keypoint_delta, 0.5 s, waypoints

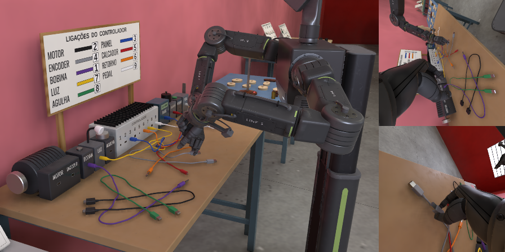R 32 609 1444, -26 96 -9, 21 -4 -98, 4, tips 12 27 105, 14 48 106, 5 38 52, -9 36 47, -18 35 43. L -11 410 1038, -57 82 8, -14 0 -99, 18, tips 12 -18 104, 13 -60 106, 6 -37 62, -8 -34 55, -18 -33 50. Base. Camera 652, 1 33 94, 100 -2 0

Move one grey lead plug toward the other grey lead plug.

R497505561510501470524501486t503522492i504478490m500500501r500499500l500500500 L500500500501500505499500496t500500500i500500500m500500500r500500499l500500500 B500500500
